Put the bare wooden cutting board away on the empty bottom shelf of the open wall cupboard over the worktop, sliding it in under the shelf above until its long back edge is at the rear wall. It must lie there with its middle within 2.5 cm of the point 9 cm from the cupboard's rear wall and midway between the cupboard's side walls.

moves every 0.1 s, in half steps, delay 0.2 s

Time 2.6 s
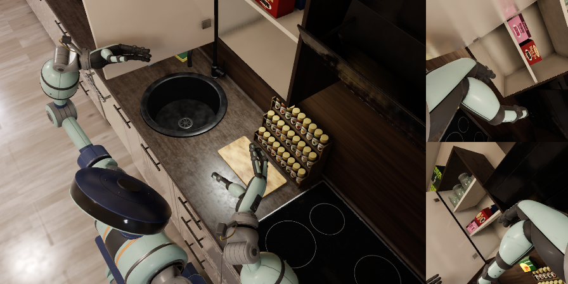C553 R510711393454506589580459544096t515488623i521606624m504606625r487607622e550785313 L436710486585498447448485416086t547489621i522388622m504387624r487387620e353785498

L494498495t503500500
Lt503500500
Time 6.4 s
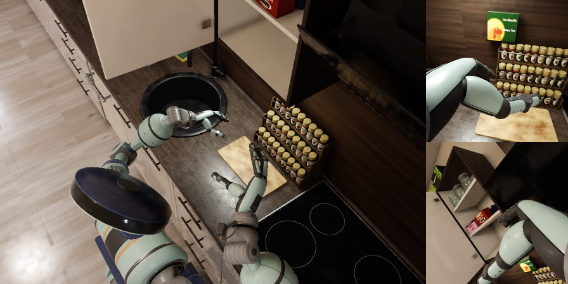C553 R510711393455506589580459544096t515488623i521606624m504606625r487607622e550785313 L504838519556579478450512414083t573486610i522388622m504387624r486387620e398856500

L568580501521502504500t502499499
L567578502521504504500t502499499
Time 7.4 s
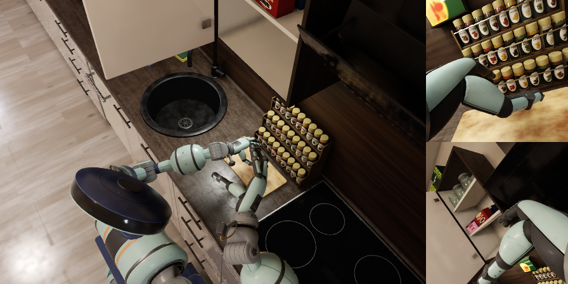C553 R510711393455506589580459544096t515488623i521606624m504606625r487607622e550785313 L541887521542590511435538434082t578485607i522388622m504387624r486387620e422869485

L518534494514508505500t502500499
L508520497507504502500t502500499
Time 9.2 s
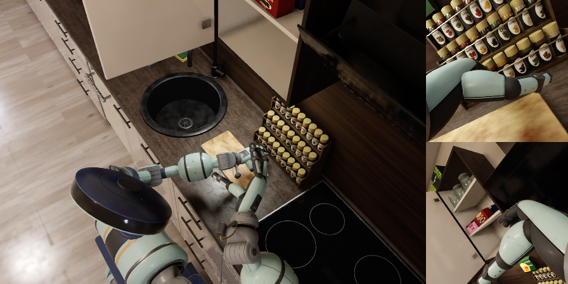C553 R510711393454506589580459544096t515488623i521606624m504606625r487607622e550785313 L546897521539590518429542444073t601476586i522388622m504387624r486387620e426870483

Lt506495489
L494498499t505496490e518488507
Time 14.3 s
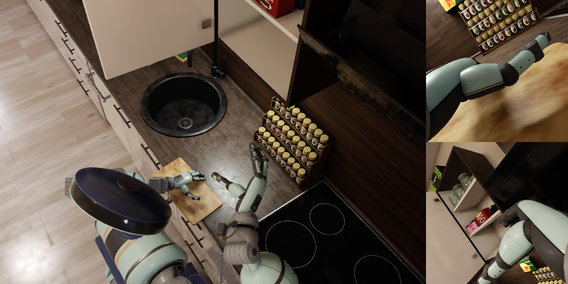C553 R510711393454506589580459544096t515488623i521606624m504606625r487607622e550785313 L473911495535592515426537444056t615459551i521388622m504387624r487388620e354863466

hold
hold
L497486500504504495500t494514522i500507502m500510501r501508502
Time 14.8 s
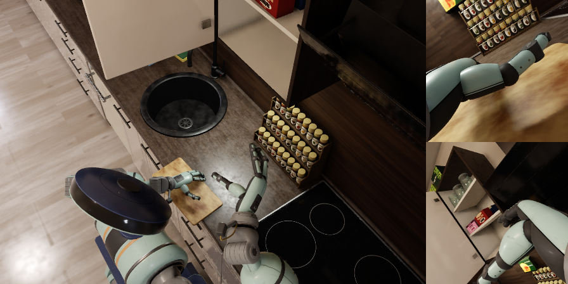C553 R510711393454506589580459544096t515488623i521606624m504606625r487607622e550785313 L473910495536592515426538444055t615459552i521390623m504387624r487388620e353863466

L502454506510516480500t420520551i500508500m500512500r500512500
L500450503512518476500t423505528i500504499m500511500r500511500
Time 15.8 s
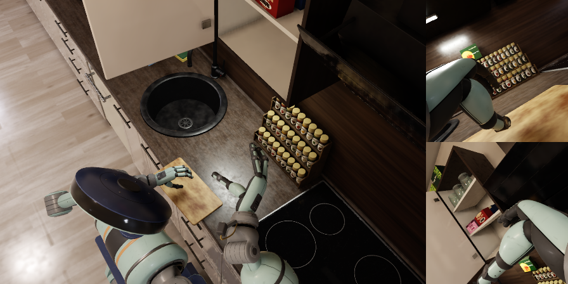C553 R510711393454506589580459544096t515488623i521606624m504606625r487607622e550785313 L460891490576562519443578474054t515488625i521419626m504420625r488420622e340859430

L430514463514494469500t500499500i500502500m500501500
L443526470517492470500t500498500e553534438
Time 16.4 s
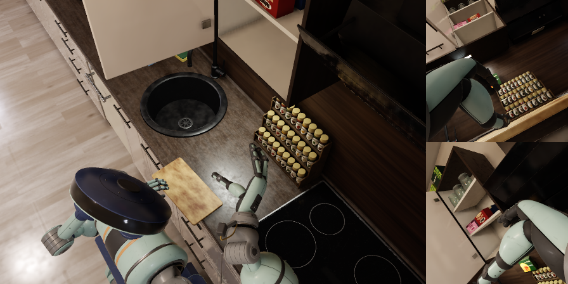C553 R510711393454506589580459544096t515488623i521606624m504606625r487607622e550785313 L441896480589532532471595487048t515485624i521422625m504422625r488421622e350863406

L497540502514490475500e547548542
L509526506510492480500e540540543
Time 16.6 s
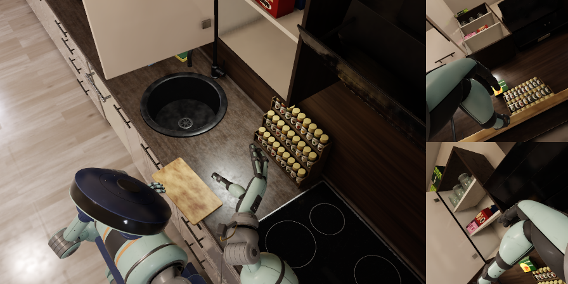C553 R510711393454506589580459544096t515488623i521606624m504606625r487607622e550785313 L438901479591519537482598492048t515485624i521422625m504422625r488421622e354868407

L517514510506496488500e530530537
L516508508502500493500e521520532
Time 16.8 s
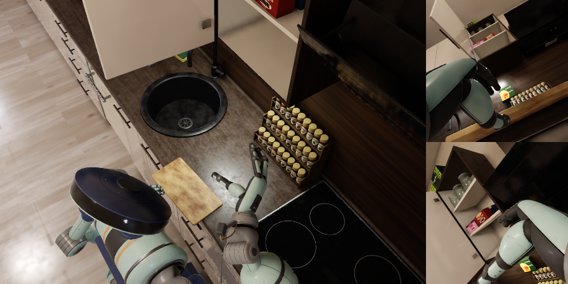C553 R510711393454506589580459544096t515488623i521606624m504606625r487607622e550785313 L438905480591508542492600497048t515485624i521422625m504422625r488421622e359872411

L511504504502500496500e513514528
L505502504
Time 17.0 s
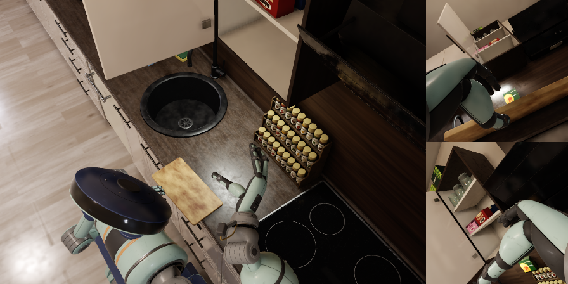C553 R510711393454506589580459544096t515488623i521606624m504606625r487607622e550785313 L440906481590502543498600500048t515485624i521422625m504422625r488421622e361875414

L503500500
hold
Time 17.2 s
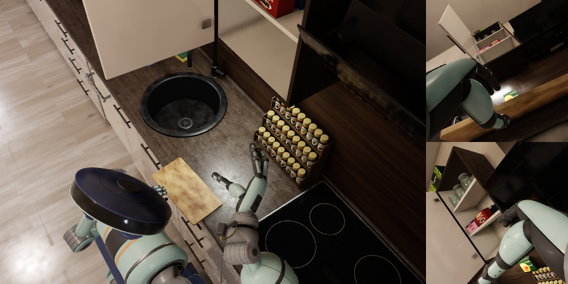C553 R510711393454506589580459544096t515488623i521606624m504606625r487607622e550785313 L441907482590500544500600500048t515485624i521422625m504422625r488421622e362876417

hold
L511500504t500499500i500502500m500502500r500502500e507508522
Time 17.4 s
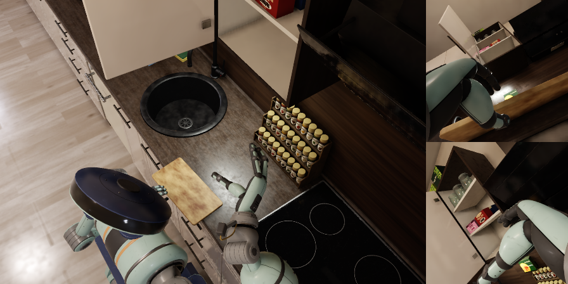C553 R510711393454506589580459544096t515488623i521606624m504606625r487607622e550785313 L441907482590500543500600500048t515485624i521422625m504422625r488421622e362876417

L521500512t500495500i500505500m500505500r500505500e506510538
L529500516m500505500r500505500e509512546
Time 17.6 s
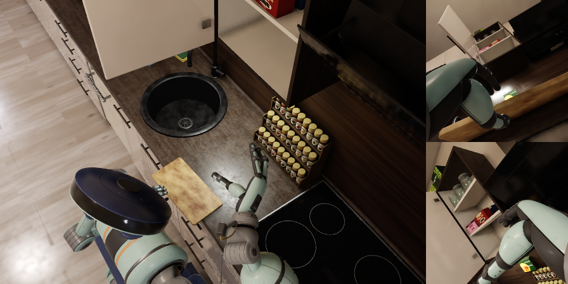C553 R510711393454506589580459544096t515488623i521606624m504606625r487607622e550785313 L442907482590500544499600500048t515485624i521422625m504422625r488421622e362876418

L532500516t500496500i500505500m500505500r500505500e514512545
L531500514t500496500i500505500m500505500r500505500e514512545
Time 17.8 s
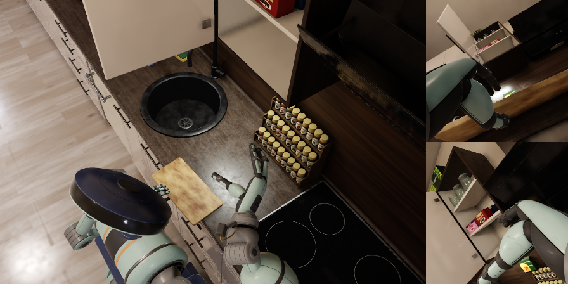C553 R510711393454506589580459544096t515488623i521606624m504606625r487607622e550785313 L445907484590500543500600500042t515482624i521425625m504425625r488424622e362877422

L527500512t500496500m500505500r500505500e514512542
L521500512t500496500i500505500m500505500r500505500e518512531
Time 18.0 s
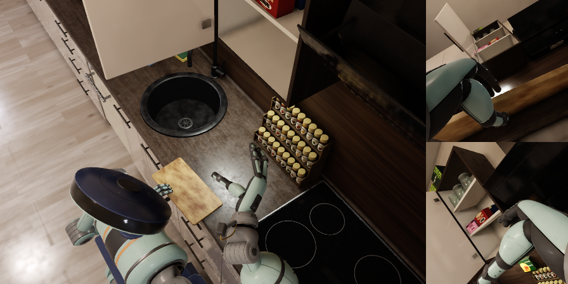C553 R510711393454506589580459544096t515488623i521606624m504606625r487607622e550785313 L448907485590500543500600500038t515481624i521427625m504427625r488426622e362877424

L516498508t500496500i500505500m500505500r500505500e520512520
L508498504t500496500m500505500r500505500
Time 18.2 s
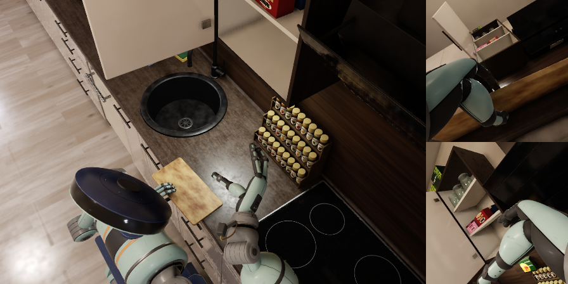C553 R510711393454506589580459544096t515488623i521606624m504606625r487607622e550785313 L452907487590500543500600500032t515478624i521430625m504431625r488430622e363878429

Lt500496500i500505500m500505500r500505500
Lt500495500i500505500m500505500r500505500
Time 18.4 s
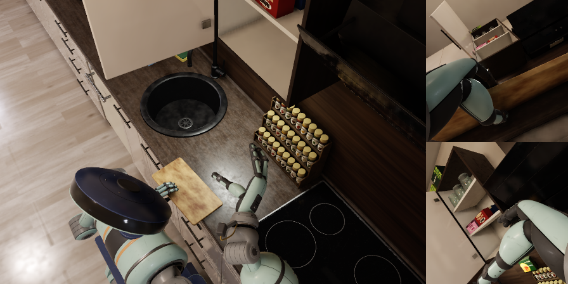C553 R510711393454506589580459544096t515488623i521606624m504606625r487607622e550785313 L453907488590500544500600500028t515476624i521433625m504434625r488432622e364878429

L499500498499500498500t499495500i500505500m500505500r500506500
Lt499495500i500505500m500505500r500506500
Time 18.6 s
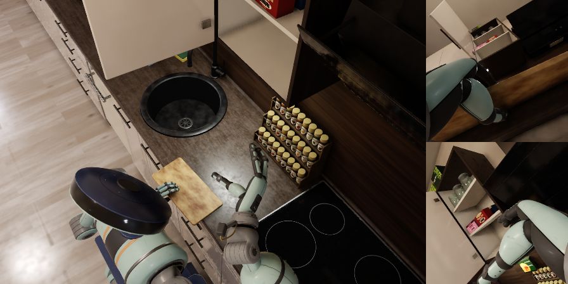C553 R510711393454506589580459544096t515488623i521606624m504606625r487607622e550785313 L454907488590500543500600500021t516473624i521436625m504438626r488436622e364878429

L499498498t500495500i500505500m500506500r500506500
Lt500495500i500505500m500503500r500506500
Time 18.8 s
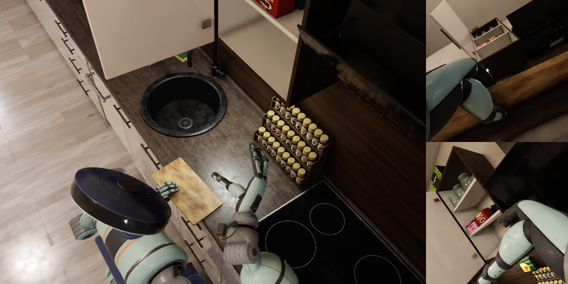C553 R510711393454506589580459544096t515488623i521606624m504606625r487607622e550785313 L454907488590500543500600500015t515470624i521439625m504441626r488440622e364878429

Lt500499500i500505500m500500499r500501499 E501496
Lt500496499i500501500m500503499r500502499 E502477
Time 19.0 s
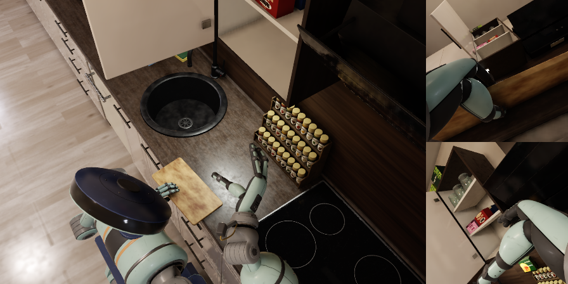C553 R510711393454506589580459544096t515488623i521606624m504606625r487607622e550785313 L454907488590500543500600500012t515469625i521442625m504442626r488442622e364878429

Lt501493498i500502499m500504499r500502499 E504447
Lr500501500 E506414
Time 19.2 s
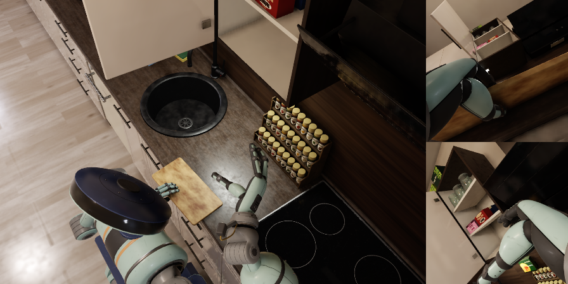C553 R510711393454506589580459544096t515488623i521606624m504606625r487607622e550785313 L454907488590500544500600500011t515469625i521443626m504443626r488443623e364878429

Lm500503499r500502499 E508391
E508385
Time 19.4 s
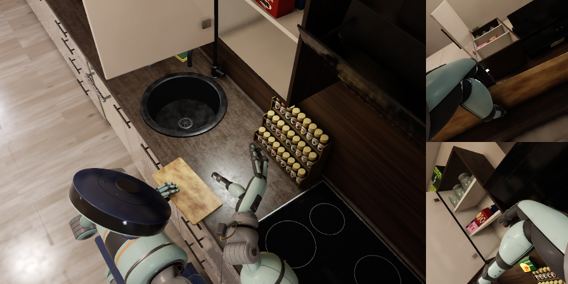C553 R510711393454506589580459544096t515488623i521606624m504606625r487607622e550785313 L454907488590500543500600500011t515469625i521443626m504443626r487443622e364878429

E507397
E505427
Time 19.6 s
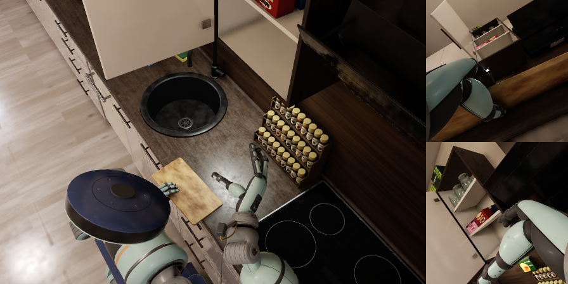C553 R510711393454506589580459544096t515488623i521606624m504606625r487607622e550785313 L454907488590500544500600500010t515469625i521443626m504443626r487443622e364878429

hold
hold
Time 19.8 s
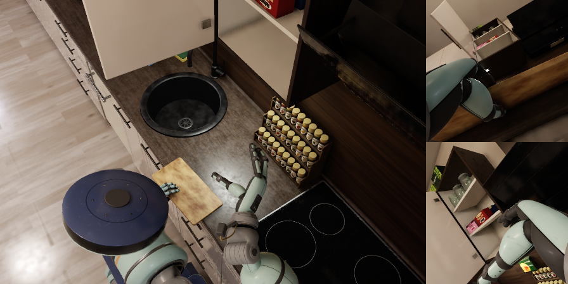C553 R510711393454506589580459544096t515488623i521606624m504606625r487607622e550785313 L454907488590500544500600500010t515469625i521443626m504443626r487443622e364878429

hold
hold
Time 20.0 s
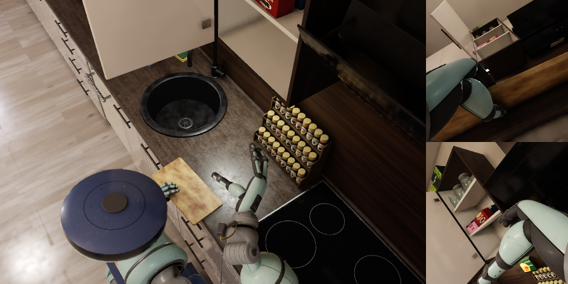C553 R510711393454506589580459544096t515488623i521606624m504606625r487607622e550785313 L454907488590500544500600500010t515469625i521443626m504443626r487443622e364878429

hold
hold
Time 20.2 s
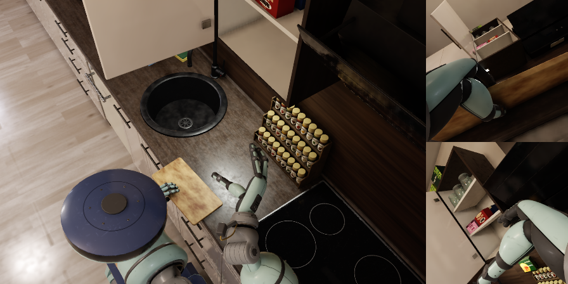C553 R510711393454506589580459544096t515488623i521606624m504606625r487607622e550785313 L454907488590500543500600500009t515468625i521444625m504443626r487443622e364878429

hold
Lt501487496i499506497m500505497
Lt502479493i499511496m501507497r501503499
Lt502477491i499512495m501508496
Lt502477492
hold
L497494499502500499500
L500486500504500495500
L501472502509500492500
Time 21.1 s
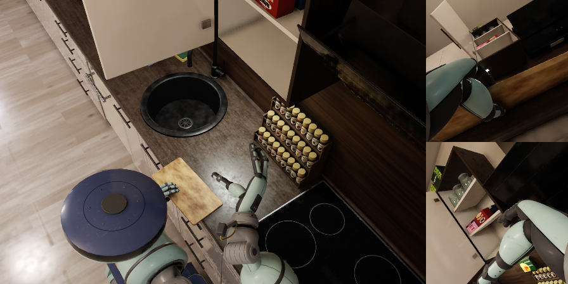C553 R510711393454506589580459544096t515488623i521606624m504606625r487607622e550785313 L454907488590500544500600500009t515467625i521444625m504443626r488443622e364878429

L504458502511500488500
L507444503514500485500
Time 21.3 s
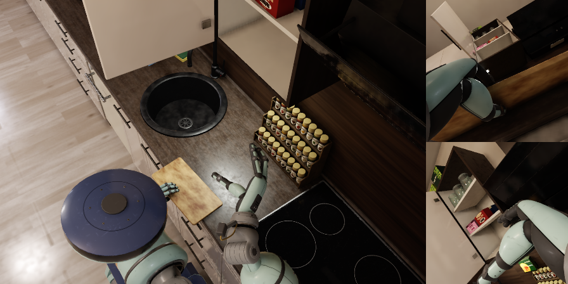C553 R510711393454506589580459544096t515488623i521606624m504606625r487607622e550785313 L454905488590497544502600502008t515468625i521444625m504444626r488443622e364879429

L512434507514500485500
L519424511513502487500
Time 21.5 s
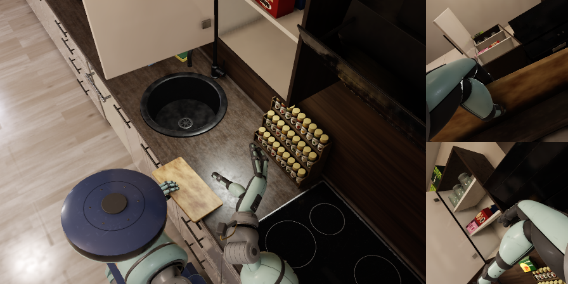C553 R510711393454506589580459544096t515488623i521606624m504606625r487607622e550785313 L455900489590491543506600506009t515468625i521443625m505444626r488443622e364879430

L528414517
L535408520504502495500
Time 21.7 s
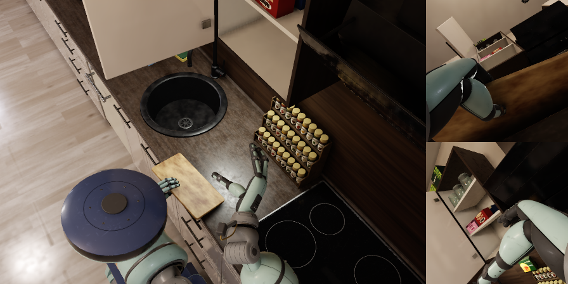C553 R510711393454506589580459544096t515488623i521606624m504606625r487607622e550785313 L457893490589485542511599512009t515468625i521443625m505444626r488443622e364879431

L538406520502502496500
L538404520
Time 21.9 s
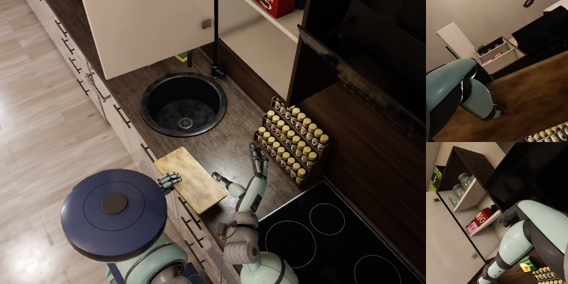C553 R510711393454506589580459544096t515488623i521606624m504606625r487607622e550785313 L459885491589483541513598513009t515468625i521443625m505444626r488443622e364878431

L540404519501502497500
L540406519502502496500
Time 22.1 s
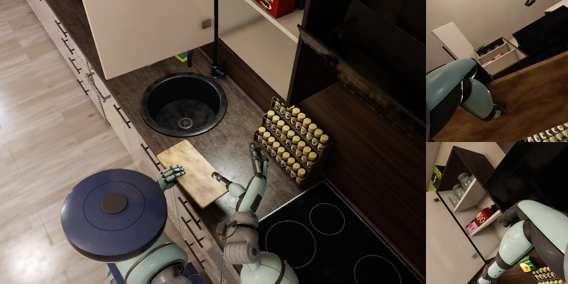C553 R510711393454506589580459544096t515488623i521606624m504606625r487607622e550785313 L464875494590482541514598514009t515468625i521443625m505444626r488443622e363878433

L540406519502502496500
L540404519502504496500
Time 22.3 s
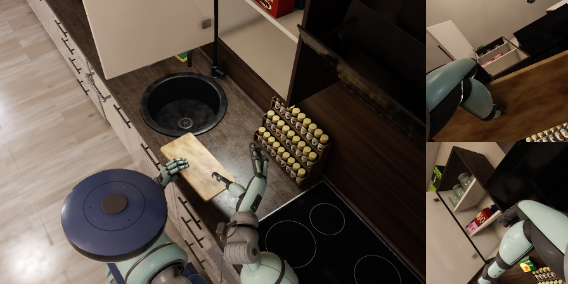C553 R510711393454506589580459544096t515488623i521606624m504606625r487607622e550785313 L469865496590482540514598514009t515468625i521443625m505444626r488443622e364878435

L540404519
L540406519502502496500
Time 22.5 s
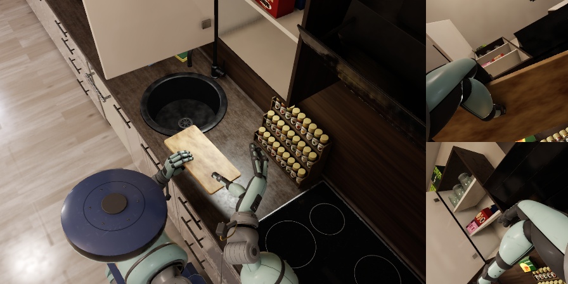C553 R510711393454506589580459544096t515488623i521606624m504606625r487607622e550785313 L473855498590481539515598515009t515468625i521443625m505444626r488443622e365879438

L540406519502502496500
L540404519502504496500
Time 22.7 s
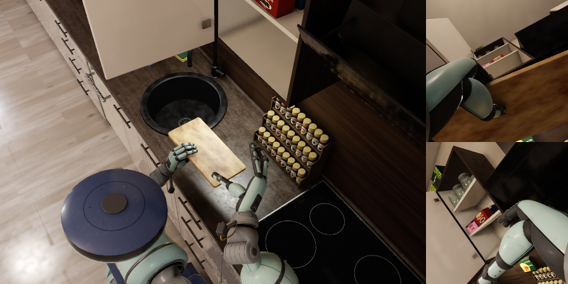C553 R510711393454506589580459544096t515488623i521606624m504606625r487607622e550785313 L479842501590480537516598515009t515468625i521443625m505444626r488443622e370880446

L538404517
L532402515502502496500
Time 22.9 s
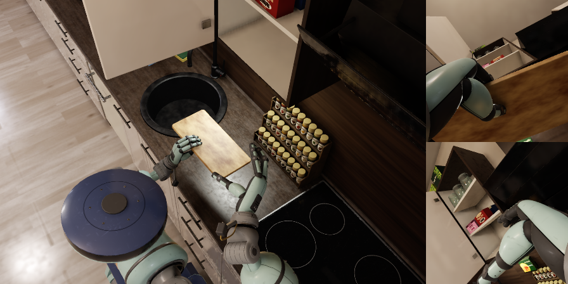C553 R510711393455506589580459544096t515488623i521606624m504606625r487607622e550785313 L484832504591479536517597515009t515468625i521443625m505444626r488443622e375881452

L522400507502502496500
L513396501502504496500
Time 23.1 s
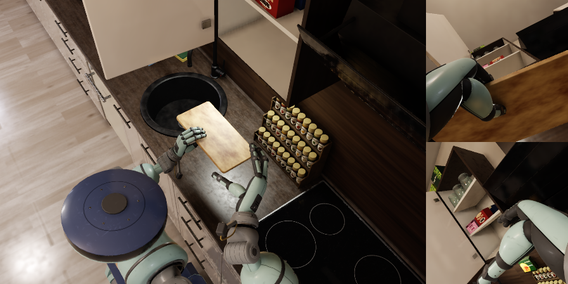C553 R510711393455506589580459544096t515488623i521606624m504606625r487607622e550785313 L489821506591478535517597516009t515468625i521443625m505444626r488443622e381881458

L505396497
L499394496502502496500
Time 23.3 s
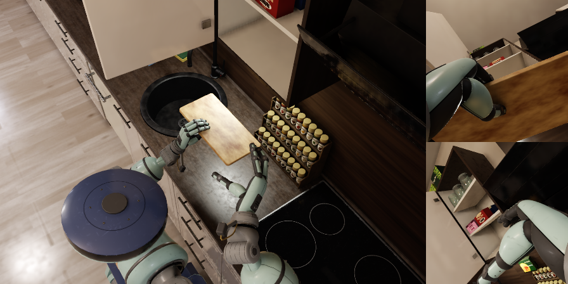C553 R510711393455506589580459544096t515488623i521606624m504606625r487607622e550785313 L491810506591477534518597516009t515468625i521443625m505444626r488443622e385881464

L498392494502502496500
L498392494
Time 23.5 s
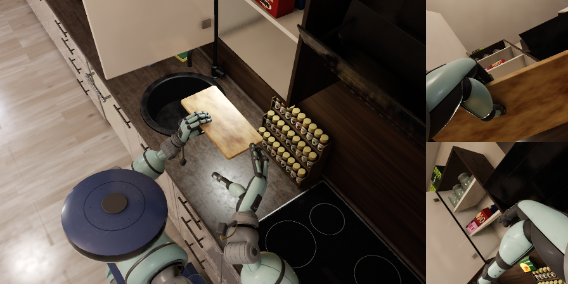C553 R510711393455506589580459544096t515488623i521606624m504606625r487607622e550785313 L492802506592477533519597516009t515468625i521443625m505444626r488443622e388880466

L498394494501502497500
L498394494502502496500
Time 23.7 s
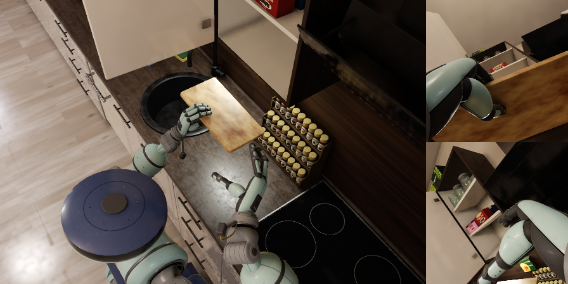C553 R510711393455506589580459544096t515488623i521606624m504606625r487607622e550785313 L492787506592476532520597517009t515468625i521443625m505444626r488443622e396877476

L497392495
L496392498
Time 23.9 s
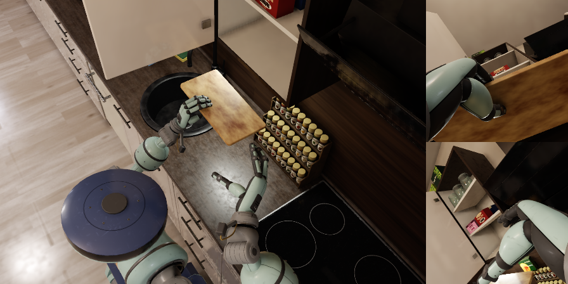C553 R510711393455506589580459544096t515488623i521606624m504606625r487607622e550785313 L493779505592476531520597516009t515468625i521443625m505444626r488443622e399875480

L496392498
L496398498
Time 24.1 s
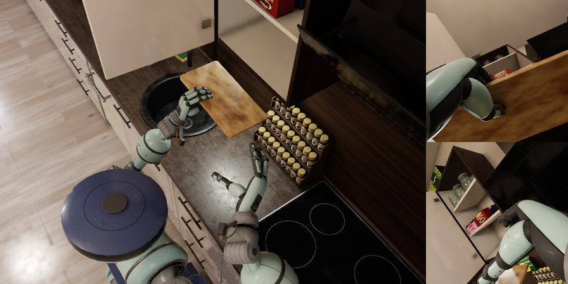C553 R510711393455506589580459544096t515488623i521606624m504606625r487607622e550785313 L493767505592475531521596517009t515468625i521443625m505444626r488443622e406870487

L495410496
L495428496
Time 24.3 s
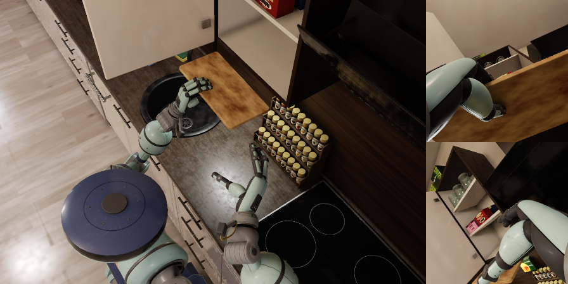C553 R510711393455506589580459544096t515488623i521606624m504606625r487607622e550785313 L493756505592475531521596517009t515468625i521443625m505444626r488443622e413863494

L493448497
L493466497
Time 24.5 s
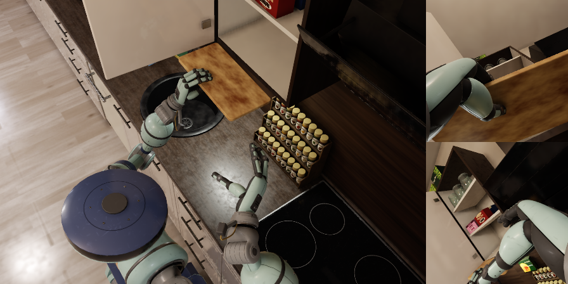C553 R510711393455506589580459544096t515488623i521606624m504606625r487607622e550785313 L493744505592475531521596517009t515468625i521443625m505444626r488443622e420852502

hold
hold
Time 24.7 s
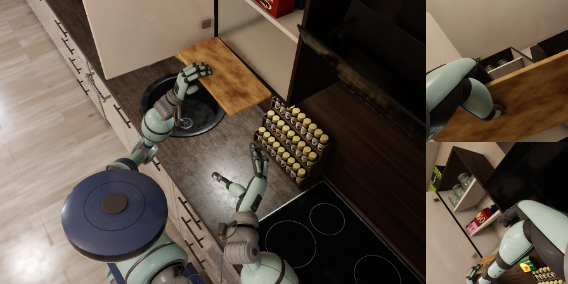C553 R510711393455506589580459544096t515488623i521606624m504606625r487607622e550785313 L493740505592475531521596517009t515468625i521443625m505444626r488443622e421849503

hold
L496496498
